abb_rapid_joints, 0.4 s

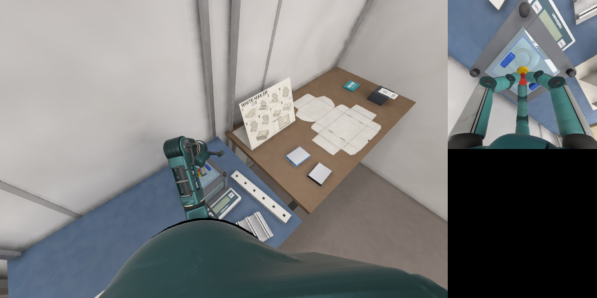R joints -3 18 113 -31 -102 -143, 482 -37 224, -1 0 -100, -66 75 0, 11, tips 0 -13 152, 13 7 152, -12 7 152. Torso joints 840. Base. Camera 100 -22 876, 56 -18 -81, -30 -95 0
MoveAbsJ [-2.6,17.6,113.3,-30.8,-101.7,-143.4], vmax, fine, tool0;
g_MoveTo 10.7;
Set_thumb [0.0,-12.6,151.9];
Set_index [12.7,7.3,152.0];
Set_middle [-11.8,6.8,151.9];
Set_torso [840.3];
Set_base [0.0,0.0,0.0];

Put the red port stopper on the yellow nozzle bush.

MoveAbsJ [-2.5,17.0,112.7,-30.6,-100.6,-142.8], vmax, fine, tool0;
g_MoveTo 0.0;
Set_thumb [0.0,-2.7,146.9];
Set_index [-0.4,-0.2,144.6];
Set_middle [1.0,-0.5,144.1];
Set_base [-0.2,0.0,0.0];
